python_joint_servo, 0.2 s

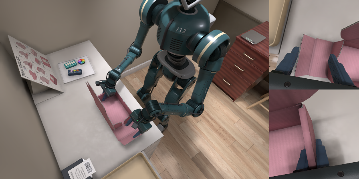R joints 14 4 -27 90 -5 -76 31, 507 -116 22, 48 -4 -88, -5 -100 1, 9. L joints 22 21 -13 106 27 -93 18, 518 218 151, 43 -14 -89, -6 -99 13, 62. Torso joints 468. Base. Camera 737 460 977, -39 -44 -81, -79 61 5
right.servo_j([0.243, 0.070, -0.468, 1.575, -0.091, -1.334, 0.534])
right.gripper.move(0.009)
left.servo_j([0.377, 0.358, -0.234, 1.842, 0.468, -1.630, 0.321])
left.gripper.move(0.062)
torso.move(0.468)
base.move(0.000, 0.000, 0.000)

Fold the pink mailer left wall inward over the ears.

right.servo_j([0.239, 0.069, -0.477, 1.554, -0.113, -1.307, 0.545])
right.gripper.move(0.007)
left.servo_j([0.342, 0.393, -0.110, 1.709, 0.638, -1.530, 0.206])
base.move(0.000, 0.000, -0.001)
